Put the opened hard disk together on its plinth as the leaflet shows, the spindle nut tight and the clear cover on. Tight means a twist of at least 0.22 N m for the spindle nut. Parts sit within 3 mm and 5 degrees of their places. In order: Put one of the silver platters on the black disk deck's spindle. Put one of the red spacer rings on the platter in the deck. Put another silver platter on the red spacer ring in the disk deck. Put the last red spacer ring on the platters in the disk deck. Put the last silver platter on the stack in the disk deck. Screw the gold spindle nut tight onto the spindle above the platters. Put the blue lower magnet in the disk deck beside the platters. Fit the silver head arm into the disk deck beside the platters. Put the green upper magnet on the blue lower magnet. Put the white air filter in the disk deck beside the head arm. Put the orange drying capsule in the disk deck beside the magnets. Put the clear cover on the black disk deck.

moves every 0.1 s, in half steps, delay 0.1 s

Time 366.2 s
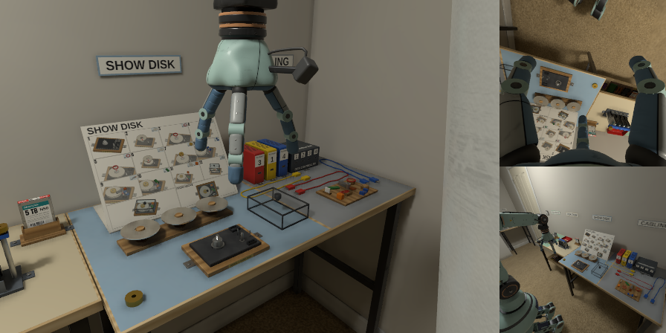C520 R498534358500600500410500457142t500418647i571541647m429541647e557459296

hold
B502498501
B506494505
B512488509
B519481513
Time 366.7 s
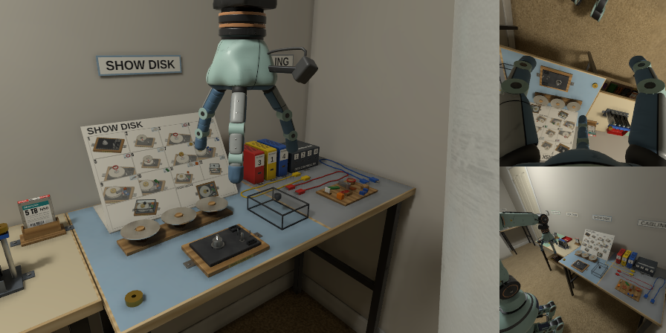C520 R498534359500600500410500456142t500418647i571541647m429541647e557459297

B524476517
B528472521
B532469523
B534467525
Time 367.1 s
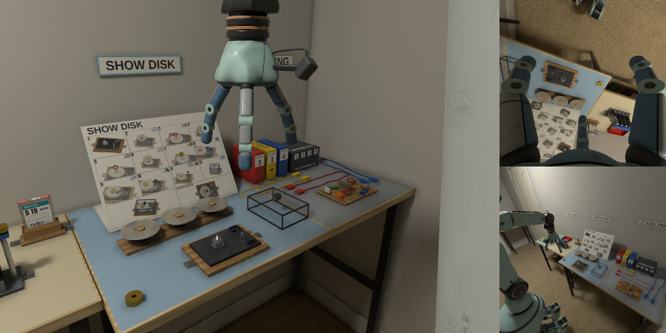C520 R500534371500600500413500452142t500418647i571541647m429541647e562459310

B534466525
B534466525
B533468523
B531470522
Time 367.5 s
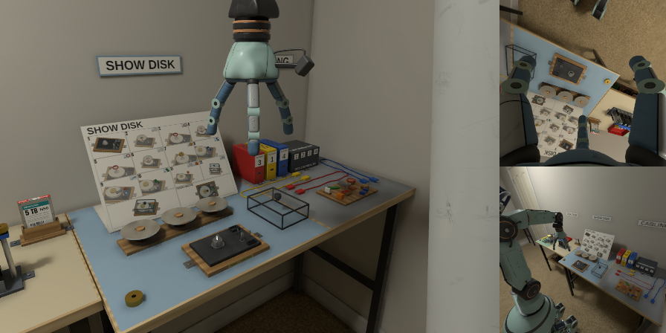C520 R501534387500600500416500445142t500418647i571541647m429541647e567459331

B526474520
B521479516
B516484512
B510490507
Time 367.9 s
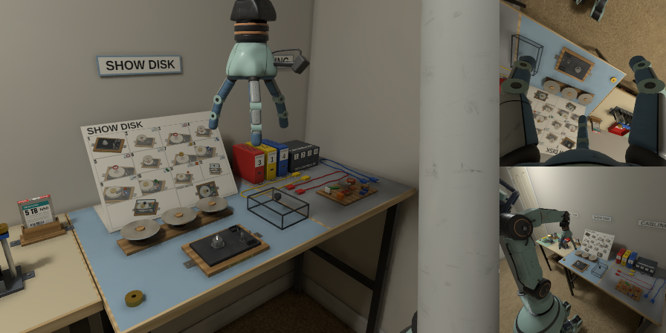C520 R501534398500600500420500440142t500418647i571541647m429541647e570459347

hold
hold
hold
B501499500
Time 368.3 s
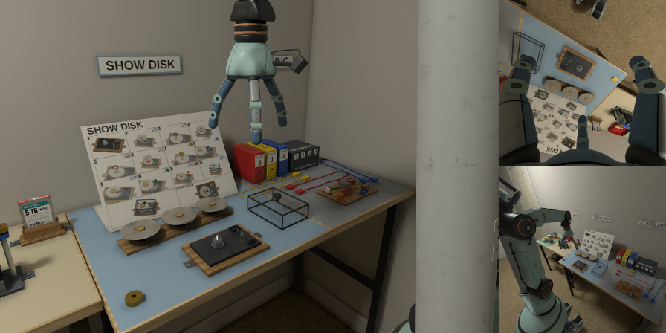C520 R501534399500600500420500440142t500418647i571541647m429541647e571459351

hold
hold
hold
hold
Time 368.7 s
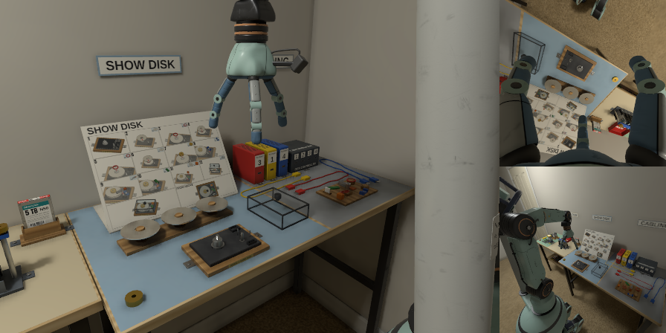C520 R501534400500600500420500440142t500418647i571541647m429541647e571459351

hold
hold
hold
hold
R492510507500498500500t500512500i490494500m510494500
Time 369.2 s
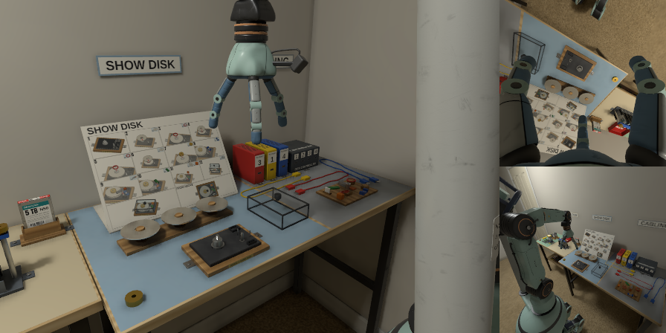C520 R501534400500600500420500440142t500418647i571541647m429541647e571459351

R481524516500494500500
R467540526500488500500t500510499i491495499m509495499
R456554537500486500500t500507499i491495499m509495499
R445566545500482500500t500506500i496498500m504498500
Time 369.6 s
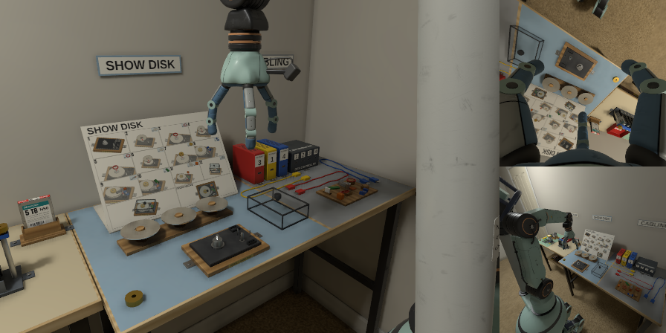C520 R497539403500600500423500436123t500430647i560535647m440535647e566460355

R437576552502480501500t500505500i496498500m504498500
R433584557502478501500t500500501i496498501m504498501
R433584557501476503500t500507502i482489500m518489500
R431586556501476503500t500502500i498499500m502499500
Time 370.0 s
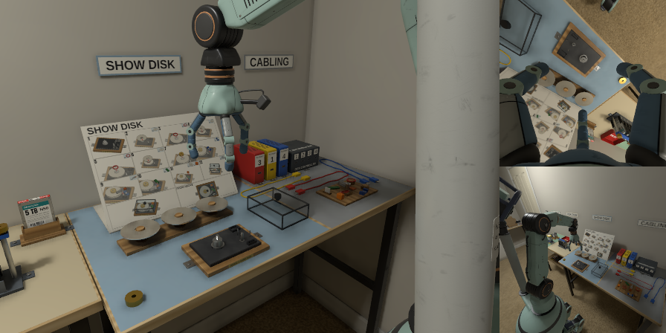C520 R484555415500600500433500425110t500436647i554531647m446531647e550466366

R430586558502478501500t500504500i497498500m503498500
R431584556502478501500t500499499i507504500m493504500
R431584556501478503500i505503499m495503499
R433582557501478503500
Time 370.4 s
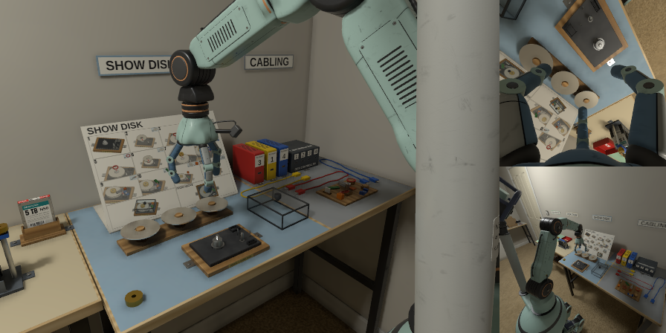C520 R469573427501600499447500415099t500440647i549528647m451528647e532478379

R437578554502478501500
R448572544502480501500
R459562534501484503500
R477544520501490503500
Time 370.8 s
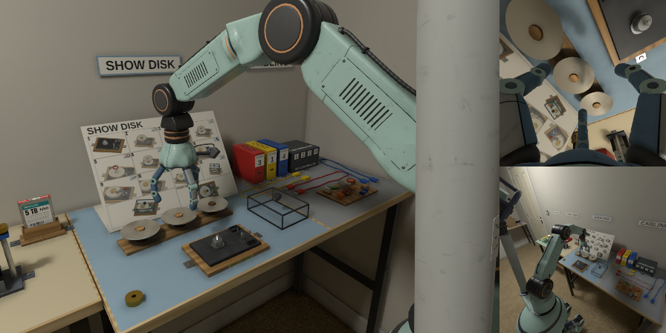C520 R454592439501600499463499407106t500439647i553530646m447530646e517499391

R489530508502494501500
R496516503
hold
hold
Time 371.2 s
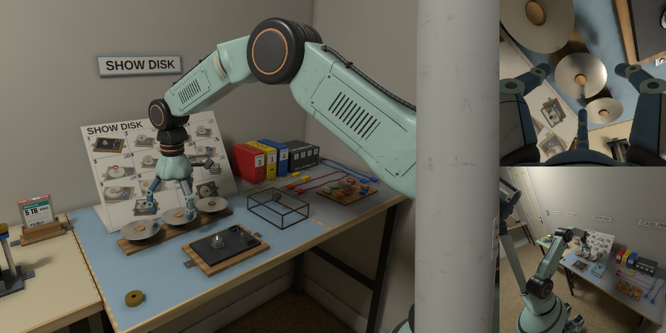C520 R452598441500600500467500406106t500439647i553530646m447530646e515502393

hold
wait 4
R499500497
hold
hold
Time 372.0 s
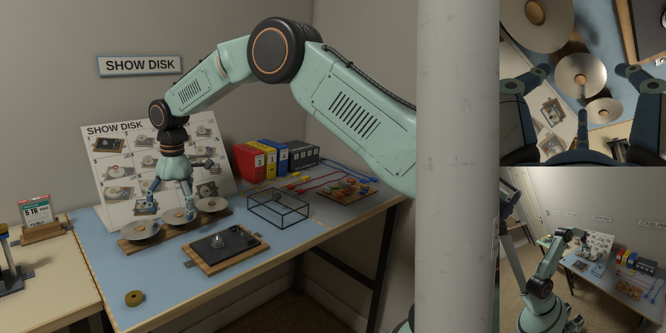C520 R452598441500600500467500406106t500439647i553530646m447530646e515502392

hold
R501508503
R502518505
R500522504
R501520503
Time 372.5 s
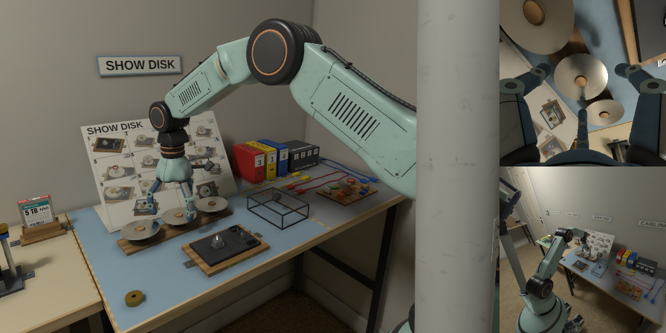C520 R452599441500600500467500406106t500439647i553530646m447530646e515502393

R502518501
R500516500
hold
hold
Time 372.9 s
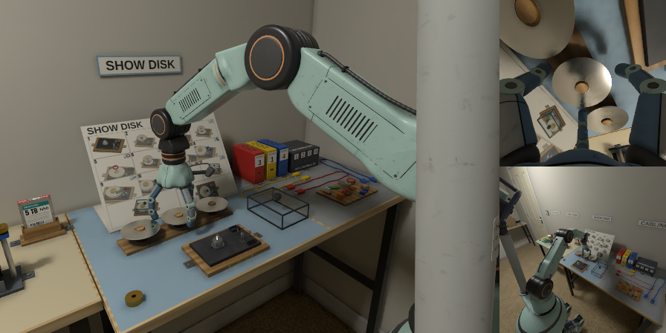C520 R452604442500600500467500406106t500439647i553530646m447530646e514504394

hold
Rt500508499i494497500m506497500
Ri490495500m510495500
Rt500505500i495497500m505497500
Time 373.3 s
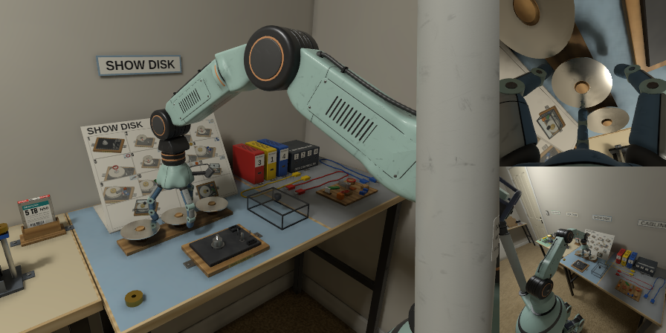C520 R452604442500600500467500406099t500443646i550529646m450529646e514504394

Ri495497500m505497500
Rt500497500i497498500m503498500
Rt500501500i494497500m506497500
Ri495497500m505498500
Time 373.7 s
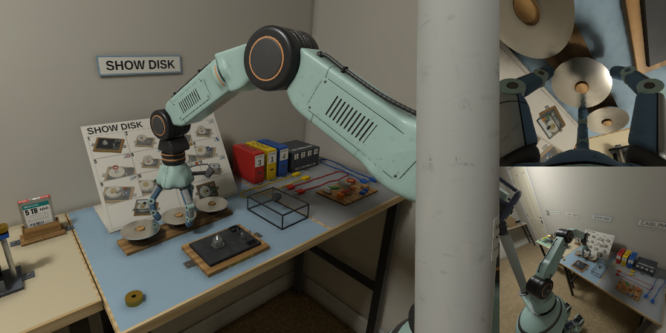C520 R452604442500600500467500406091t500444646i546526646m455526646e514504394

Rt500504500i493496500m507496500
hold
Rm506497500
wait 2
R500488500
R503474499
R511464490500498500500
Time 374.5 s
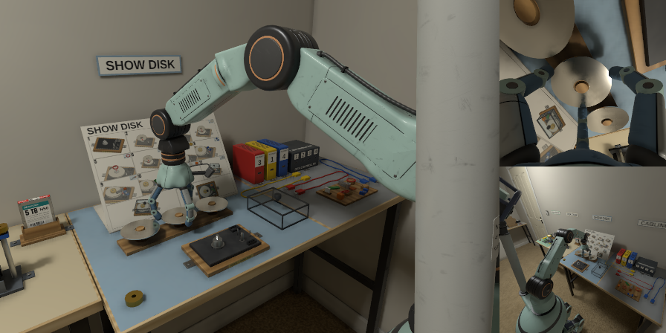C520 R452603441500600500467500406090t500444646i545526646m455525647e514504394

R526464475500496500500
R551472449500492500500
R575484427500490500500
R585490414500490500500
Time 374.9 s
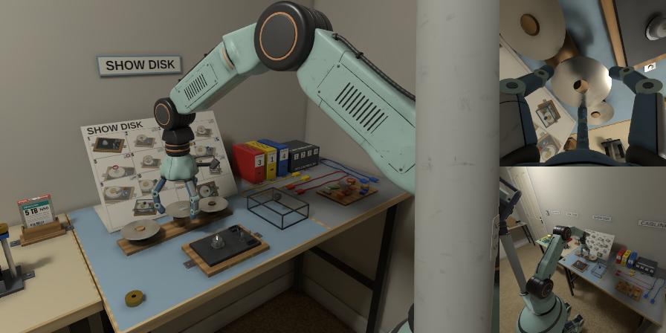C520 R458596436500600500470500405090t500444646i545526646m455525647e520494389

R584494416498490499500
R576500425498492499500
R559508442498494499500
R535518464
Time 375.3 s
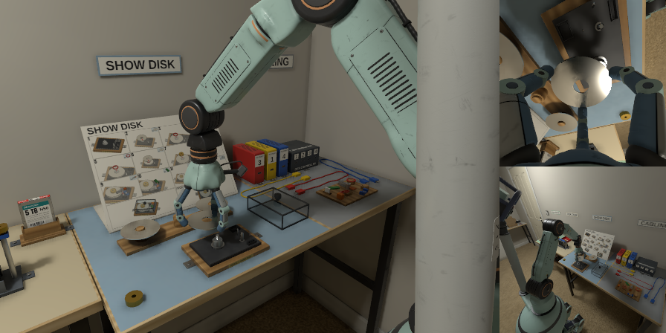C520 R478595417499600500477500403090t500444646i545526646m455525647e533477378

R518522482499498497500
R507516495
hold
R500500500
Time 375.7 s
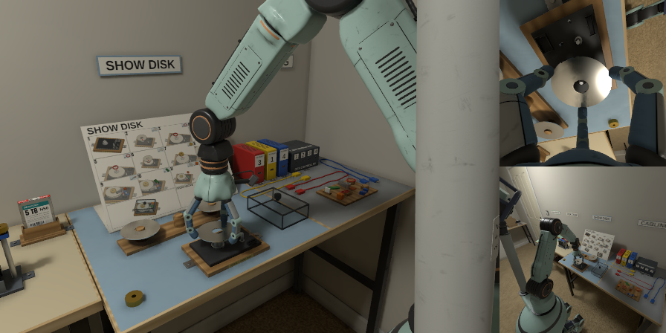C520 R481599413500600500479500402090t500444646i545526646m455525647e533477378

hold
hold
R498506499502500501500
R498514499504500500500
R501520498
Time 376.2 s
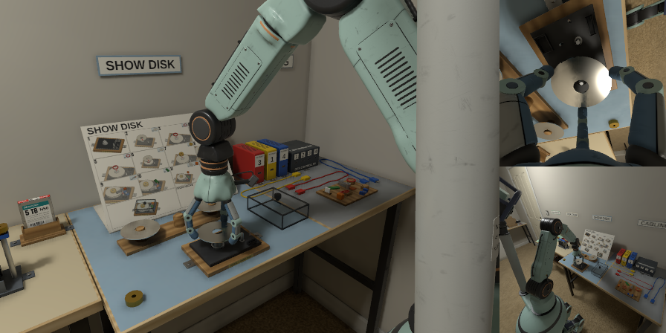C520 R481599413500600500479500402090t500444646i545526646m455525647e533477378

R501520498
R500512500
hold
hold
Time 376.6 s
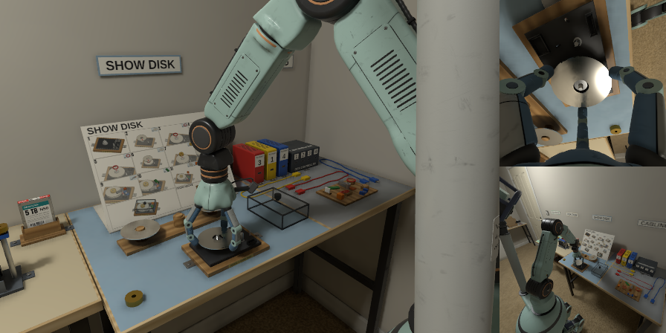C520 R481603413500600502478502402090t500444646i545526646m455525647e531479379

hold
R500504500
R500508500
R500510500
R500510500
